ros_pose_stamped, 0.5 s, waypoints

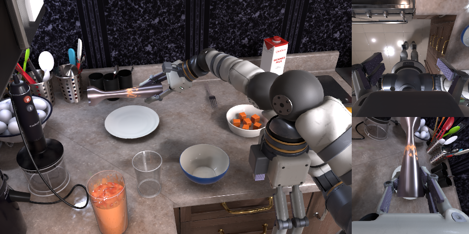R 456 -612 187, 79 -23 -57, 6 -89 45, 44. L 281 -17 319, 0 0 -100, 0 -100 0, 120. Camera 489 362 818, -10 -79 -60, -99 13 -1
right_pose: {position: {x: 0.4560, y: -0.6124, z: 0.1867}, orientation: {x: 0.878, y: 0.128, z: 0.420, w: 0.192}}
right_gripper: {position: 0.0435}
left_pose: {position: {x: 0.2809, y: -0.0165, z: 0.3192}, orientation: {x: 1.000, y: 0.000, z: 0.001, w: 0.001}}
left_gripper: {position: 0.1200}

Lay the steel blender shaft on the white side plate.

right_pose: {position: {x: 0.4117, y: -0.6576, z: 0.0899}, orientation: {x: 0.916, y: -0.084, z: 0.384, w: 0.080}}
right_gripper: {position: 0.0309}
left_pose: {position: {x: 0.2806, y: -0.0166, z: 0.3195}, orientation: {x: 1.000, y: 0.000, z: 0.001, w: 0.001}}
